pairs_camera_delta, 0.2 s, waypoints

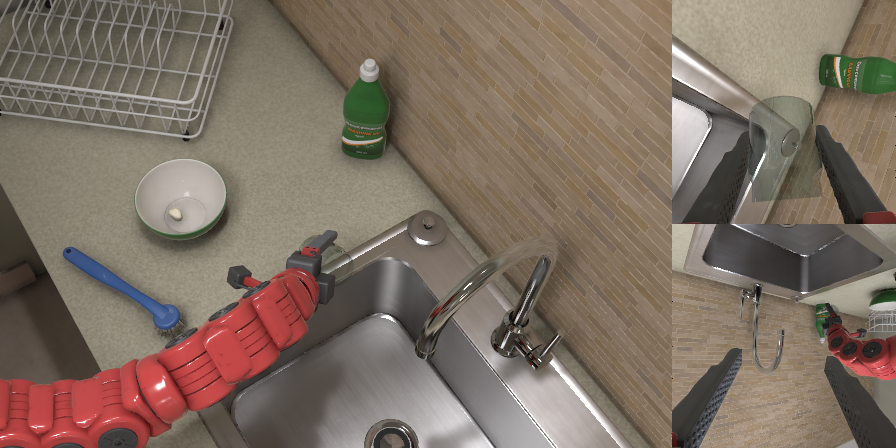R -37 425 802, 34 -53 78, -92 -37 14, 80. L -12 51 1235, 28 -27 92, 9 -95 -31, 58. Camera 2101, 2 -53 -85

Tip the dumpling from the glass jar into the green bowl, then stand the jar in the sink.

R: position x=+0 y=+0 z=+0 rotation rx=+0.0 ry=+0.1 rz=+0.0 | L: position x=+58 y=+34 z=-33 rotation rx=-15.2 ry=+8.6 rz=-10.6 grip=-10
